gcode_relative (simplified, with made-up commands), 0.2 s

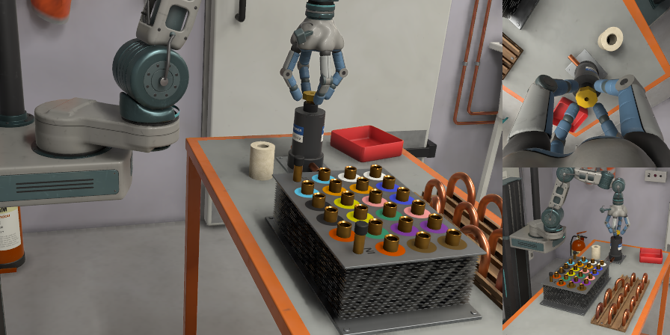R 561 0 176, 0 0 -100, -2 100 0, 45, tips 0 -32 158, 33 0 158, 0 32 157, -32 0 157. Base. Camera 44 -1222 531, 28 88 -38, 96 -28 6

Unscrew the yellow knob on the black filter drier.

G91 G1 X0.0 Y-0.4 Z-0.1 A0.0 B0.2 C-25.5 S45.9
M100 (thumb) 0.0 -1.0 -0.2
M100 (ring) -1.1 0.0 -0.1
